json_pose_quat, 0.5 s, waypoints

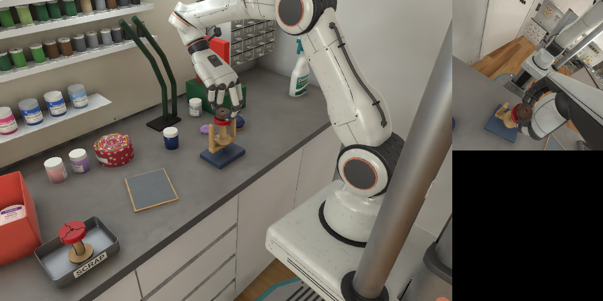R 555 9 181, 1 0 -100, -100 -7 -1, 44, tips 23 33 176, 34 99 177, 9 99 177, -15 61 79, -31 59 72. Base. Camera -167 607 687, 62 -53 -58, -64 -76 0
{"arm": {"position": [0.555, 0.009, 0.181], "rotation": [0.003, -0.732, 0.681, -0.006], "gripper": 0.044, "thumb": [0.023, 0.033, 0.176], "index": [0.034, 0.099, 0.177], "middle": [0.009, 0.099, 0.177], "ring": [-0.015, 0.061, 0.079], "little": [-0.031, 0.059, 0.072]}, "base": [0.000, 0.000, 0.000]}

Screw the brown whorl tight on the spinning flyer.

{"arm": {"position": [0.553, 0.010, 0.182], "rotation": [0.001, -0.976, 0.218, -0.008], "gripper": 0.054, "thumb": [0.022, 0.028, 0.176], "index": [0.034, 0.103, 0.178], "middle": [0.009, 0.103, 0.178], "ring": [-0.014, 0.056, 0.089], "little": [-0.030, 0.055, 0.082]}}
